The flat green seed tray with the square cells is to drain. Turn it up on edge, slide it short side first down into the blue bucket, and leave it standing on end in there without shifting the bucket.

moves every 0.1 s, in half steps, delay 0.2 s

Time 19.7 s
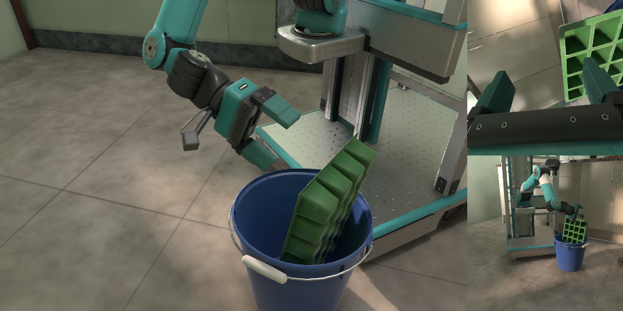C536 R514584374573539444470592524094e492511440

hold
hold
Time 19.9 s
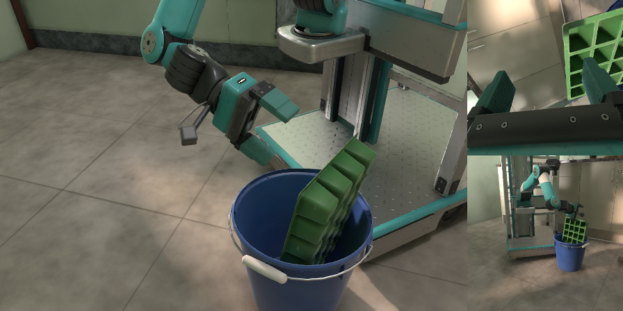C536 R514584374574539444470592524094e492511440

R500500500
hold
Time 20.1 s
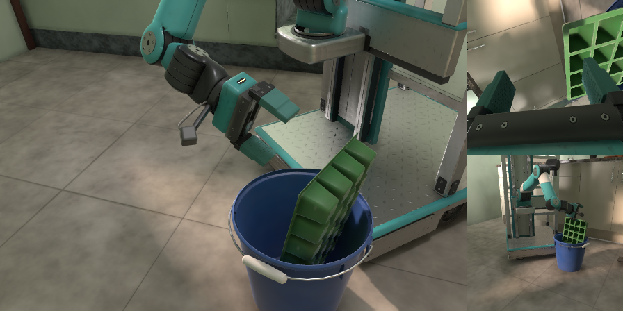C536 R514584374574538444470592524094e492511440

hold
hold
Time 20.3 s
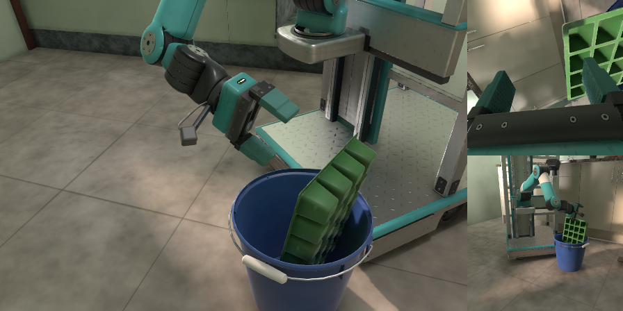C536 R514584374574538444470592524094e492511440

hold
hold
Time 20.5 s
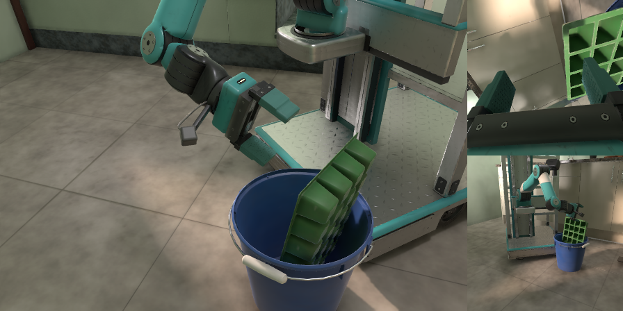C536 R514584374574538444470592524094e492511440

done
